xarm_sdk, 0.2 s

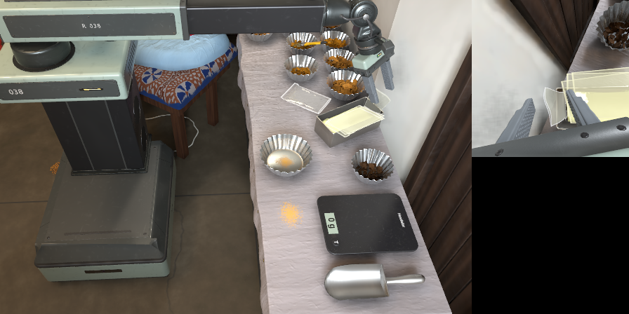R 113 936 122, 18 39 -90, 60 -77 -22, 56. Camera 1031 477 907, -66 3 -75, 5 100 0
arm.set_servo_cartesian([112.6, 935.8, 121.6, -166.6, -21.7, 32.7])
arm.set_gripper_position(432)

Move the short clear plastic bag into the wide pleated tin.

arm.set_servo_cartesian([112.6, 936.1, 107.1, -166.3, -22.2, 32.6])
